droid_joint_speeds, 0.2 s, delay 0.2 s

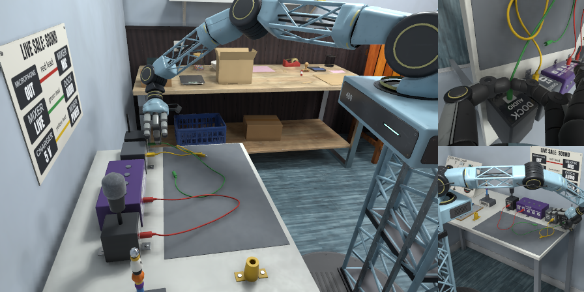R joints 48 84 30 51 -2 78 -133, 742 -327 40, -11 65 -75, -11 75 66, 0, tips 0 -13 159, 30 113 166, 0 8 161, -30 113 167. Torso joints 621. Base. Camera 543 670 572, -4 -88 -48, -100 2 3

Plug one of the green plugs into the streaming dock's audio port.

[-0.02, 0.02, 0.00, -0.06, 0.00, 0.03, 0.01, 1.00, 0.000, 0.000, 0.000, 0.000, -0.025, 0.012, 0.000, -0.005, -0.002, 0.000, -0.005, 0.004, 0.000, 0.000, 0.000, 0.00]
